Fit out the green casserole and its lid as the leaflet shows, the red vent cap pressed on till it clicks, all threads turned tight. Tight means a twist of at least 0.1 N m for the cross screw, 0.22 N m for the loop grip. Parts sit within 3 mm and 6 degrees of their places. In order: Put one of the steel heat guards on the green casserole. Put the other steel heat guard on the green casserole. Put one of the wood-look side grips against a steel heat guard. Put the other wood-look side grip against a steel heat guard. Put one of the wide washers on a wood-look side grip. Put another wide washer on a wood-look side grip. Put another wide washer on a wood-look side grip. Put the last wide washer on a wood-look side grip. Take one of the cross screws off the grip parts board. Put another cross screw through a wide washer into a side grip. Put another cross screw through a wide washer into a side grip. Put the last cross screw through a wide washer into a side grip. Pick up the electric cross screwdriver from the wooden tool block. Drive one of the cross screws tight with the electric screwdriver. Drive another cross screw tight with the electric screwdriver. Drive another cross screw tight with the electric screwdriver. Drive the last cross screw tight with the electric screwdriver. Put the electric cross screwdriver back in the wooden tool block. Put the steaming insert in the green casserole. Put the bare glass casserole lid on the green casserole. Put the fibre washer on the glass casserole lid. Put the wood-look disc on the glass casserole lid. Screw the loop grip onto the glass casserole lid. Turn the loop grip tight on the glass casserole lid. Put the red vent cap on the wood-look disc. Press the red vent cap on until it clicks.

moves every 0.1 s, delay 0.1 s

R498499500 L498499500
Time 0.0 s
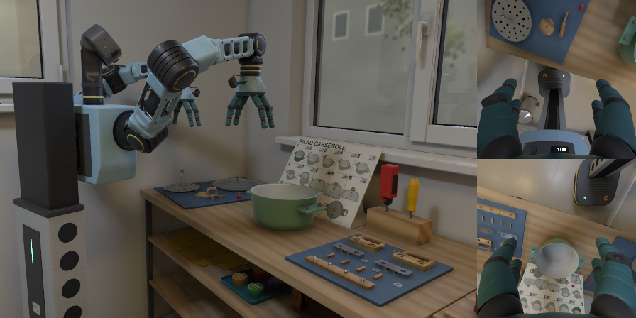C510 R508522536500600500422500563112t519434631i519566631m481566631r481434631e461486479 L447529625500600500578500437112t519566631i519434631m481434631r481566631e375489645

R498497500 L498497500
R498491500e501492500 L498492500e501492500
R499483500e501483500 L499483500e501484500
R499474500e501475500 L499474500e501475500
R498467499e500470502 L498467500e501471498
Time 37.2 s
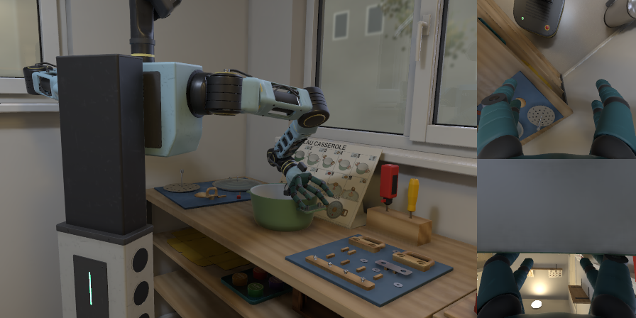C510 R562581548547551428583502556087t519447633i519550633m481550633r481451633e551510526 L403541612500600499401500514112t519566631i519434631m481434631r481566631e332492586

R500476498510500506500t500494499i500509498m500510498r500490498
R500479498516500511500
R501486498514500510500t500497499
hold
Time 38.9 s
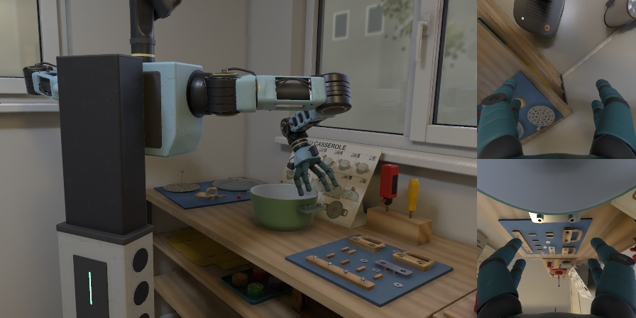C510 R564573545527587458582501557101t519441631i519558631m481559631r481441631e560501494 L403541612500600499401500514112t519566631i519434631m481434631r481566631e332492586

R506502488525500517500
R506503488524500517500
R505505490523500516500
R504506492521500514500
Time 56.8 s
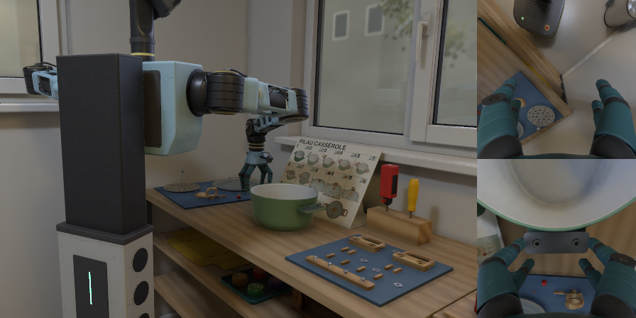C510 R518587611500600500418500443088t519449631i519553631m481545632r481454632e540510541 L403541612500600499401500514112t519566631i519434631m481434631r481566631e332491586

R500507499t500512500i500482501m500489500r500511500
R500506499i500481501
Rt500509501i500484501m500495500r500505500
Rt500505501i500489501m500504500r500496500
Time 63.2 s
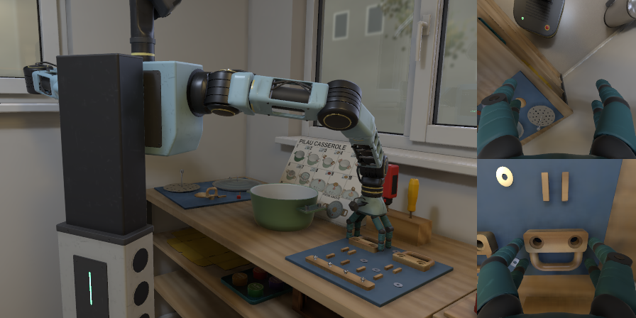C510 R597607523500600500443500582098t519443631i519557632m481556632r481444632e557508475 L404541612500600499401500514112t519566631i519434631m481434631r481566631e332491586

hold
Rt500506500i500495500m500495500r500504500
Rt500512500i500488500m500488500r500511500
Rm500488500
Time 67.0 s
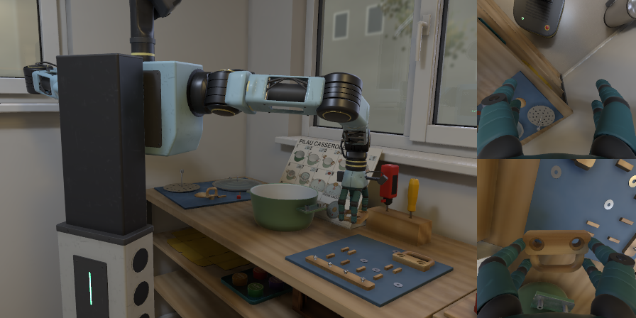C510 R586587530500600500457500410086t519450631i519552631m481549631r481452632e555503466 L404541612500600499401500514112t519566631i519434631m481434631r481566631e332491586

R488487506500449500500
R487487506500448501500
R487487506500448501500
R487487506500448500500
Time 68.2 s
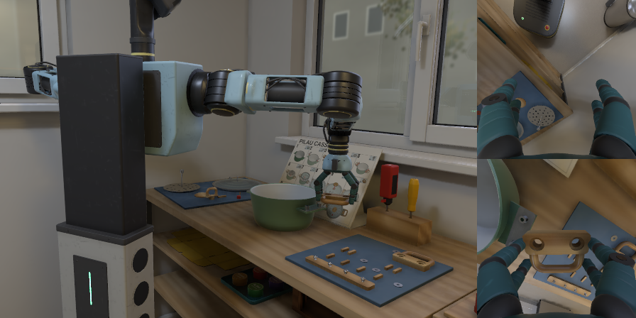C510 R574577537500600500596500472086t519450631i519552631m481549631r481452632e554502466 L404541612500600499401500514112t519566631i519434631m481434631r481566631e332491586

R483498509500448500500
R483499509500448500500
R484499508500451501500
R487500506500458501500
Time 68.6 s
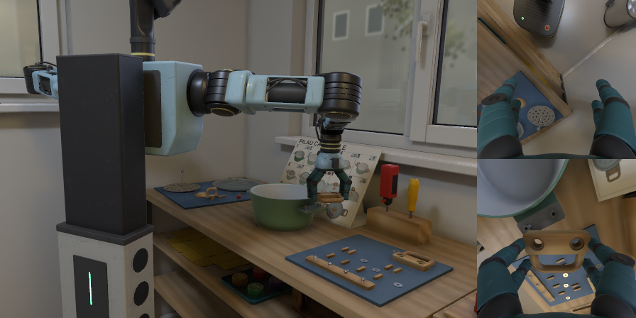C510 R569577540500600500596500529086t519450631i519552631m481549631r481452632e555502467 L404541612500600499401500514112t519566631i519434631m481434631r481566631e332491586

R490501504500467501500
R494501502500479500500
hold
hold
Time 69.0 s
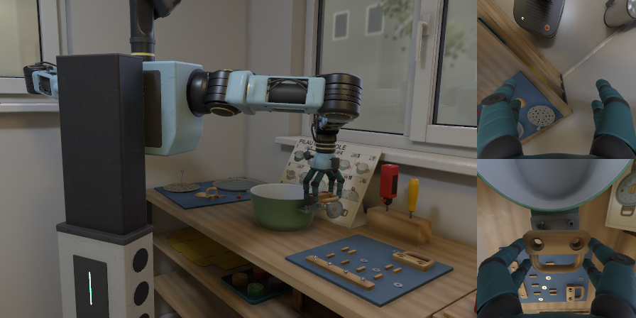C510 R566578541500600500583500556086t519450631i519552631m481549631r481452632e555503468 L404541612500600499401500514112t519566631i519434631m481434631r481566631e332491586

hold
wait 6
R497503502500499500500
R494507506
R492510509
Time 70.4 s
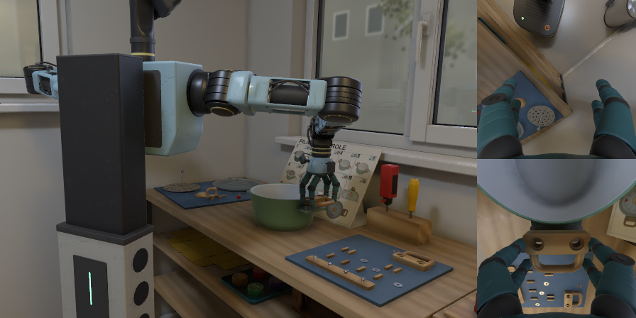C510 R564582545500600499582501557086t519450631i519552631m481549631r481452632e557505472 L404541612500600499401500514112t519566631i519434631m481434631r481566631e332491586

hold
hold
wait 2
R500500499
R500502499
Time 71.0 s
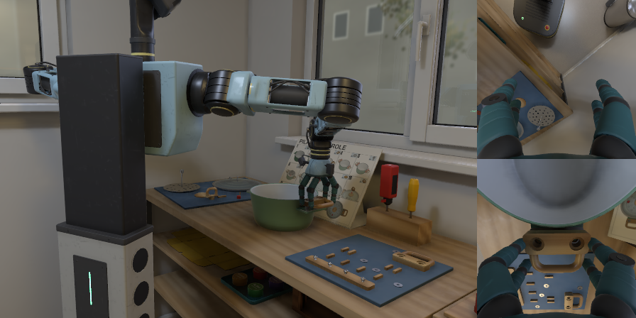C510 R563583545500600500582500557086t519450631i519552631m481549631r481452632e557505472 L404541612500600499401500514112t519566631i519434631m481434631r481566631e332491586

hold
R500502499
R499501500
R499501499
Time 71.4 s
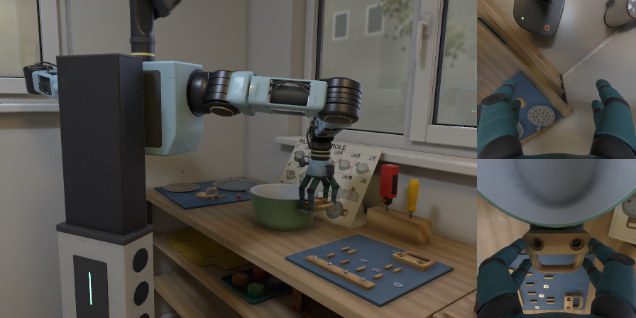C510 R564584545500600500582500557086t519450631i519552631m481549631r481452632e557505472 L404541612500600499401500514112t519566631i519434631m481434631r481566631e332491586

R499502499
hold
R499499499
hold
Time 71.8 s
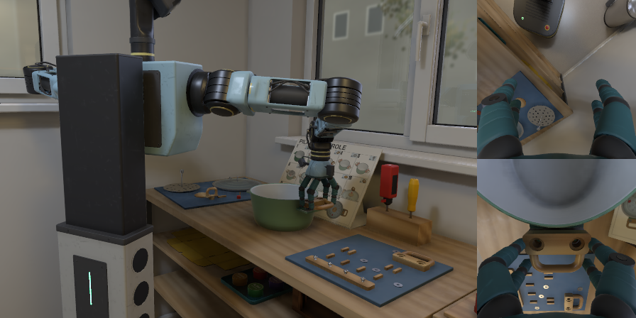C510 R564584545500600500582500557086t519450631i519552631m481549631r481452632e557505472 L403541612500600499401500514112t519566631i519434631m481434631r481566631e332491586

hold
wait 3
R500499499
R501500500
R500500500
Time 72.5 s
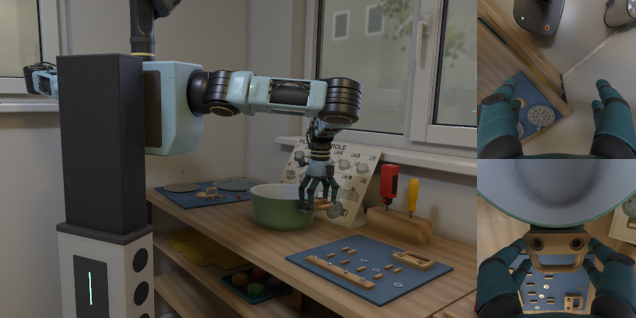C510 R564584545500600500582500557086t519450631i519552631m481549631r481452632e557505472 L404541612500600499401500514112t519566631i519434631m481434631r481566631e332491586

hold
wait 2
R498499499
hold
R499499498
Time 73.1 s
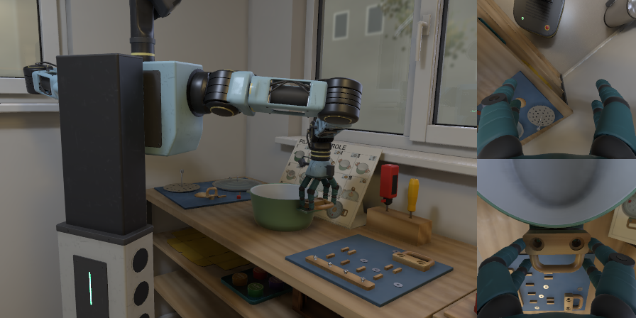C510 R564584545500600500582500557086t519450631i519552631m481549631r481452632e557505472 L404541612500600499401500514112t519566631i519434631m481434631r481566631e332491586

hold
R500499498
R501499498
hold
R501499499
R501500500
hold
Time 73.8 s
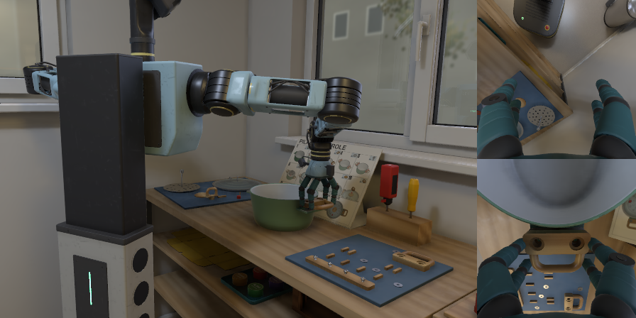C510 R564584545500600500582501557086t519450631i519552631m481549631r481452632e557505472 L403541612500600499401500514112t519566631i519434631m481434631r481566631e332491586

hold
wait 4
R500501500
hold
R500503499
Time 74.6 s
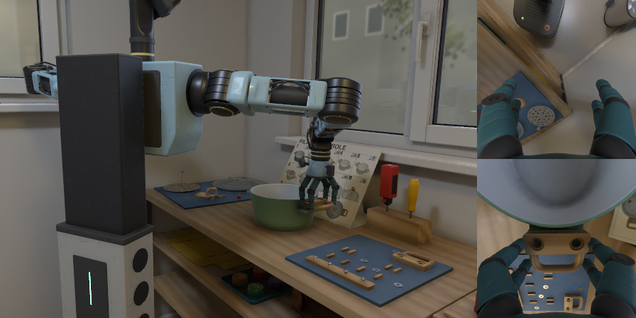C510 R564584545500600500582501557086t519450631i519552631m481549631r481452632e557505473 L403541612500600499401500514112t519566631i519434631m481434631r481566631e332491586

R500503499
R500504499
R500504499
R500504499
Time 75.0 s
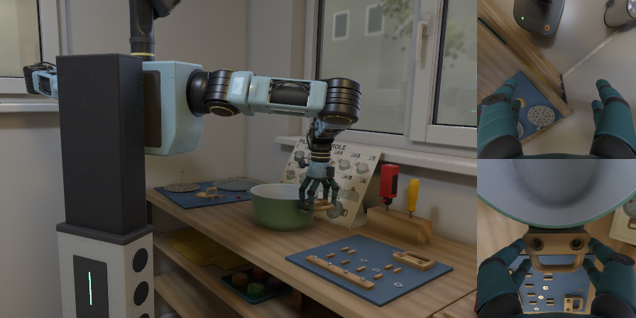C510 R564585545500600500582500557086t519450631i519552631m481549631r481452632e557505473 L403541612500600499401500514112t519566631i519434631m481434631r481566631e332491586

R500504499
R500503499
hold
hold
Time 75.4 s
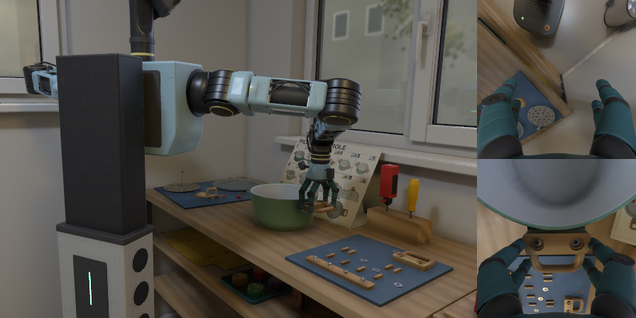C510 R564587545500600500582500557086t519450631i519552631m481549631r481452632e557506473 L403541612500600499401500514112t519566631i519434631m481434631r481566631e332491586

Rt500514501i500481501m500483501r500515501
Rt500504501i500494501m500494501r500505501
Rt500499500i500501500m500501500r500499500
Rt500497500i500503500m500503500r500497500
Rt500495500i500505500m500505500r500495500
Rt500490500i500510500m500511500r500489500
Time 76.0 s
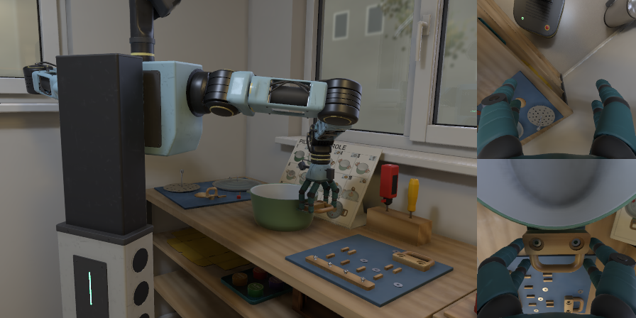C510 R564587545500600500582500557093t519446631i519555631m481552631r481449632e557506473 L403541612500600499401500514112t519566631i519434631m481434631r481566631e332491586

Rt500492500i500507500m500509500r500490499
Rt500496500i500503500r500494499
Rm500502500
Rt500501500
hold
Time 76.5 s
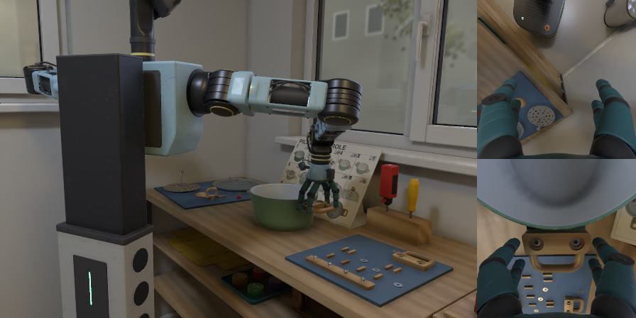C510 R564587545500600500582500557105t519439631i519560631m481561631r481440631e557506473 L404541612500600499401500514112t519566631i519434631m481434631r481566631e332491586

hold
R499488500501502500500i500501500r500499500
R499477500501506500500
R500468499500519500500
R501468497500532500500
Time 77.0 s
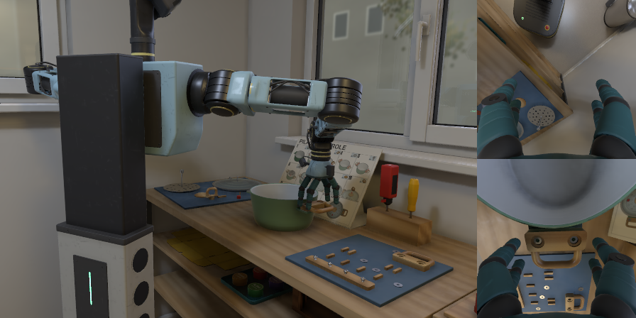C510 R564581545500600500586500551106t519439631i519561631m481561631r481439631e557504472 L404541612500600499401500514112t519566631i519434631m481434631r481566631e332491586

R507474493500543500500
R513481488500548500500
R518490482500550500500
R521496479499551500500
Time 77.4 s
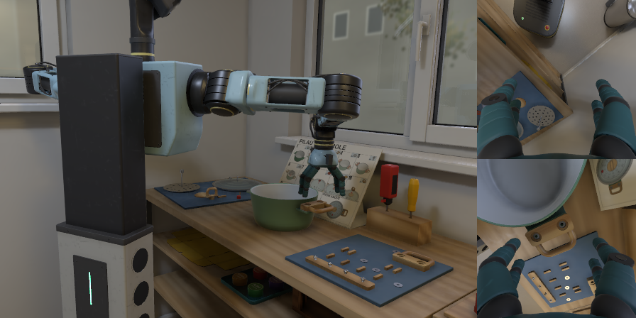C510 R567574542500600500600500504106t519439631i519561631m481561631r481439631e555502468 L403541612500600499401500514112t519566631i519434631m481434631r481566631e332491586

R522500478499551500500
R523503478500551500500
R523504478500551500500
R523505478500551500500
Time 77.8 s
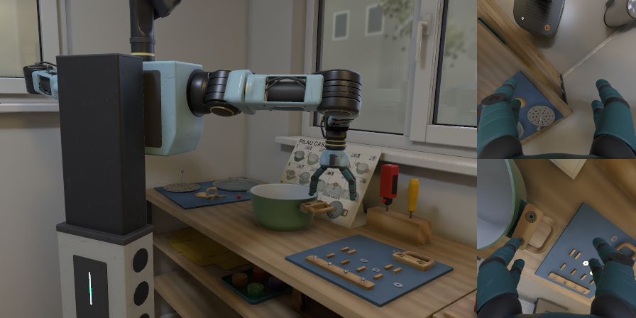C510 R575575535500600500586501449106t519439631i519561631m481561631r481439631e554500464 L404541612500600499401500514112t519566631i519434631m481434631r481566631e332491586

R522505478500551500500
R522505478500550499500
R522506478500550499500
R522507478499550499500
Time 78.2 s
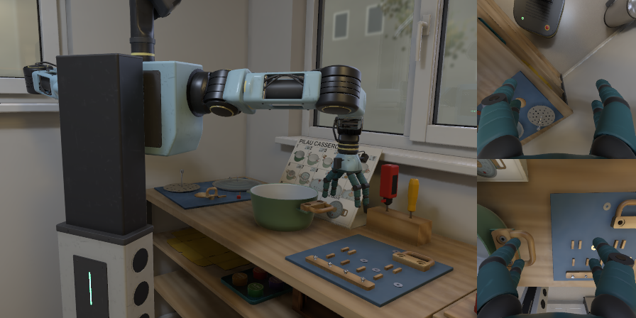C510 R582577528500600500546500411106t519439631i519561631m481561631r481439631e552499461 L404541612500600499401500514112t519566631i519434631m481434631r481566631e332491586

R522508479500551500500e498501495
R522509479500551500500e499502497
R522510480500551500500e500503499
R521511479500551499500e500502499
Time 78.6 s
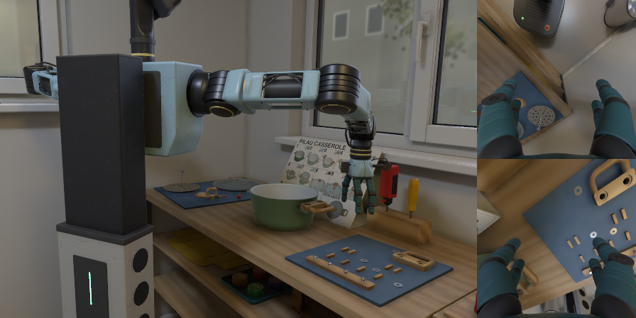C510 R589580522499600500490500400106t519439631i519561631m481561631r481439631e552499460 L404541612500600499401500514112t519566631i519434631m481434631r481566631e332491586

R521511480499551499500
R521511479499551499500
R521511479500550500500
R521511479500550500500
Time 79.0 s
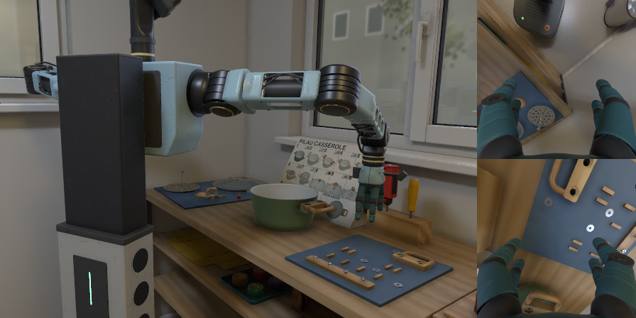C510 R596584515500600500438500421106t519439631i519561631m481561631r481439631e552499460 L404541612500600499401500514112t519566631i519434631m481434631r481566631e332491586

R521511480500550499500
R521510480499551499500
R521510480500551499500
R521510479500551499500
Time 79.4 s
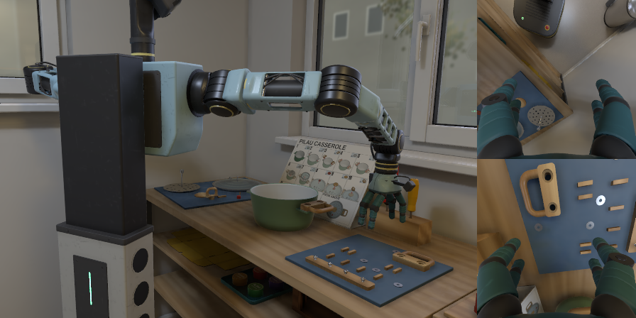C510 R603588509500600500406500467106t519439631i519561631m481561631r481439631e552500461 L404541612500600499401500514112t519566631i519434631m481434631r481566631e332491586

R521511479500551500500
R521511479500551500500
R521511480500550500500
R521511479499550499500
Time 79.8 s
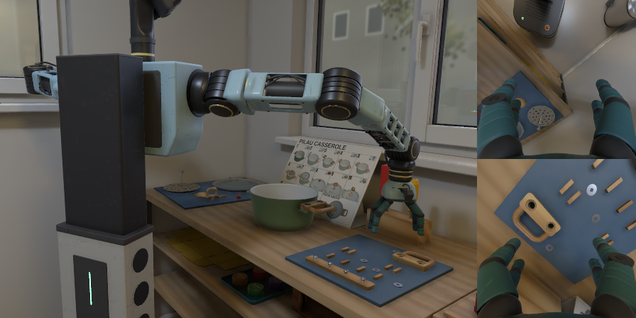C510 R610591502499600500403499523106t519439631i519561631m481561631r481439631e554502464 L404541612500600499401500514112t519566631i519434631m481434631r481566631e332491586

R521511480499550499500
R520510480499549499500
R517508483500542499500
R513506486500533499500
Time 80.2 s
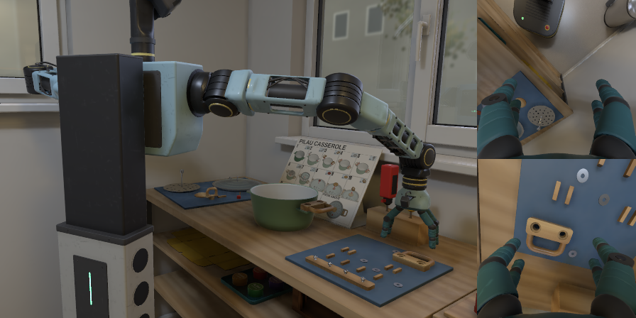C510 R617595496499600500429500570106t519439631i519561631m481561631r481439631e555505468 L404541612500600499401500514112t519566631i519434631m481434631r481566631e332491586

R508503492500520499500
hold
hold
R499499499
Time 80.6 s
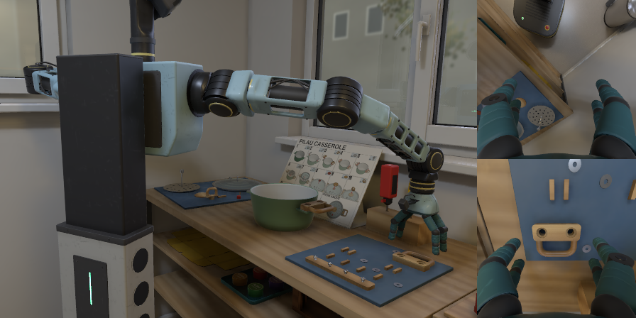C510 R619596494500600500442500582106t519439631i519561631m481561631r481439631e556506469 L404541612500600499401500514112t519566631i519434631m481434631r481566631e332491586

hold
hold
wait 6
R499509500
R498518500
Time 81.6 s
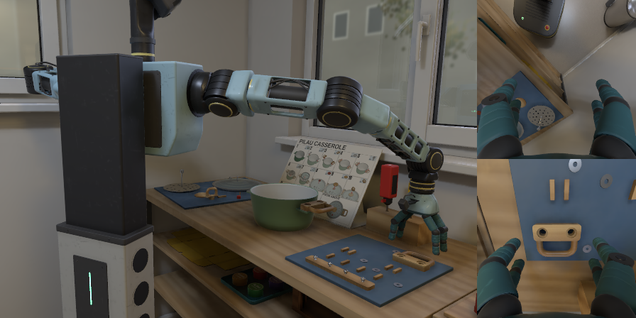C510 R619596494500600500442500581106t519439631i519561631m481561631r481439631e556506469 L404541612500600499401500514112t519566631i519434631m481434631r481566631e332491586

R498525500
R499525499
R499521499
R499515499
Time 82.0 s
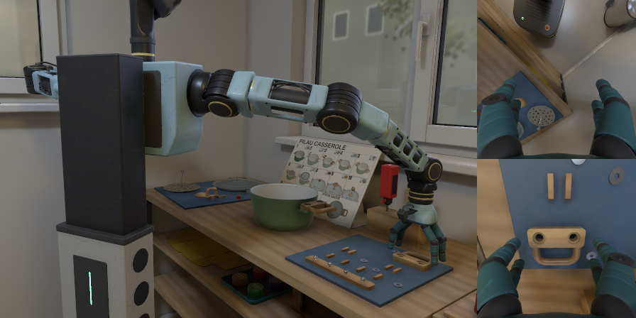C510 R619605494500600500442500581106t519439631i519561631m481561631r481439631e557510473 L404541612500600499401500514112t519566631i519434631m481434631r481566631e332491586

R499509499
hold
hold
Rt500507500i500495500m500495500r500506500
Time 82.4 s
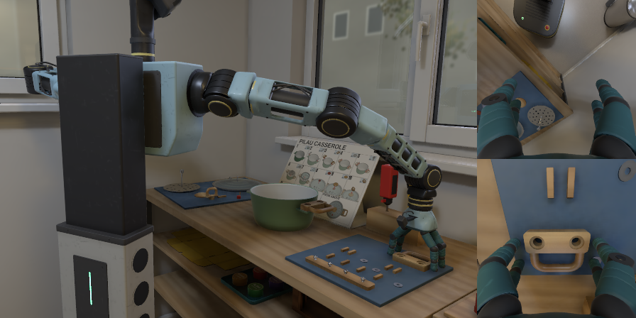C510 R619607494500600500442500581106t519439631i519561631m481561631r481439631e557512474 L404541612500600499401500514112t519566631i519434631m481434631r481566631e332491586

Rt500513500i500489500m500489500r500512500
Rt500512500i500489500m500489500r500512500
Rt500512500i500489500m500490500r500511500
Rt500499500i500502500m500490499r500505500
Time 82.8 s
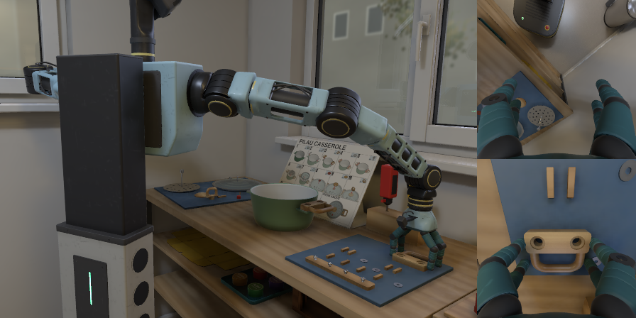C510 R619607494500600500442500581088t519450631i519554631m481551631r481451631e557512474 L404541612500600499401500514112t519566631i519434631m481434631r481566631e332491586

Rm500502499r500505500
Rt500505500i500493501m500495500r500505500
Rt500514500i500482501m500486501r500515500
Rt500519500i500472500m500474500r500525499
Rt500519500i500471500m500473500r500526499
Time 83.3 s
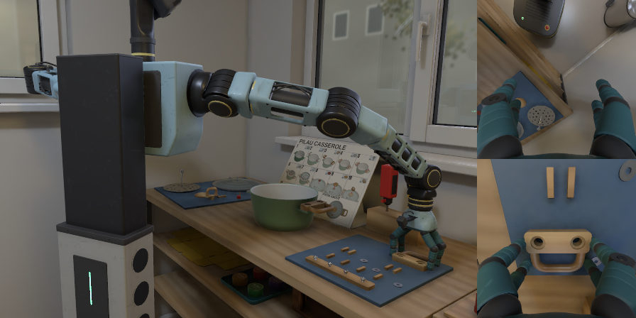C510 R619607494500600500442500581087t519451631i519554631m481550631r481453631e557511474 L404541612500600499401500514112t519566631i519434631m481434631r481566631e332491586

hold
hold
R499493500
R497486501
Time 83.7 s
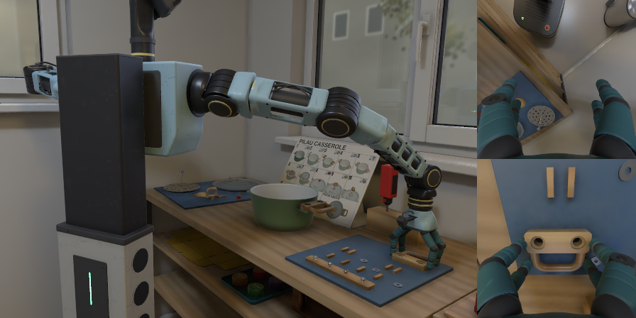C510 R619607494500600500442500581086t519451631i519553631m481550631r481454631e557511474 L404541612500600499401500514112t519566631i519434631m481434631r481566631e332491586

R491474509500496500500
R482465519500491500500
R469461534500484500500
R457460546500480500500m500493500r500509499
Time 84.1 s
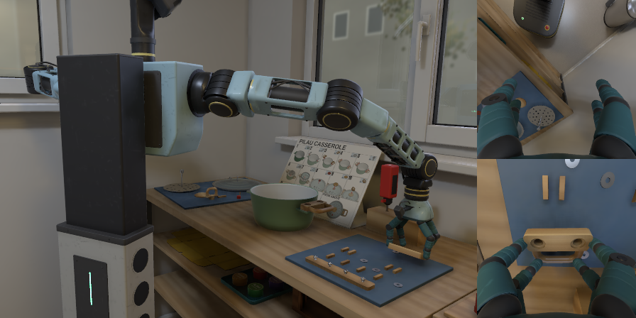C510 R615598499500600500436501577086t519451631i519553631m481528631r481475631e555505468 L404541612500600499401500514112t519566631i519434631m481434631r481566631e332491586

R450461555500478500500t500513501i500479501m500505501r500495501
R447461558500477501500t500510501i500485501m500512501r500488501
R446462560501477501500t500507501i500489501m500515501r500484501
R446463560501476501500t500506501i500491501m500514500r500486501
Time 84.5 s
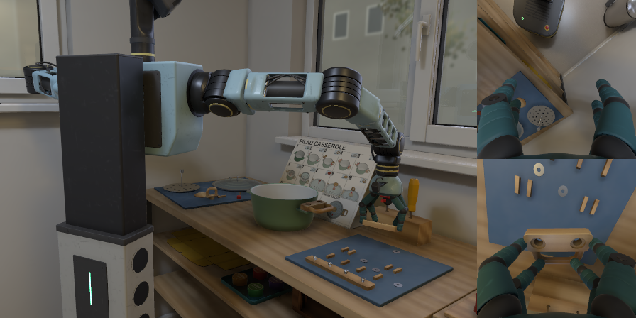C510 R599586517501600499419501559087t519451631i519554631m481534632r481468631e553500463 L404541612500600499401500514112t519566631i519434631m481434631r481566631e332491586

R445467561501476501500t500504500i500492501m500508500r500490500
R444471562500476501500t500509501i500486502m500500499r500501500
R442478563500477501500t500515500i500477501m500488499r500512499
R442484564500477501500t500519500i500472500m500483499r500518498
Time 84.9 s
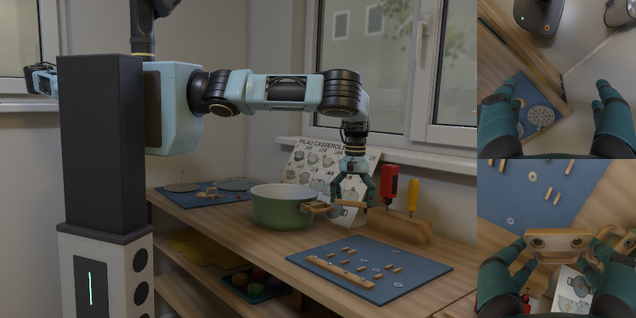C510 R582576537501600500407501536087t519451631i519554631m481539632r481464632e555502468 L404541612500600499401500514112t519566631i519434631m481434631r481566631e332491586

R441490564500477501500t500522499i500468499m500482498r500518497
R441495565500477501500i500468498e510522551
R440497565501476500500t500517500i500475500m500500499r500500499e507521557
R441498565501477500500t500513500i500480500m500509501r500491501e503520563
